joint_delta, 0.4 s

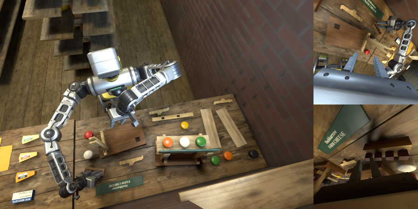R joints 96 37 -110 50 -44 88 38, 539 -251 77, -20 49 -85, -54 -78 -32, 24. L joints 139 19 -100 86 142 -75 75, 377 -40 372, 6 -43 -90, 13 -89 43, 46. Torso joints 347. Base. Camera 673 37 1119, -40 18 -90, 35 94 4

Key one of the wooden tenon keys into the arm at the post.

R496503498501496499496500
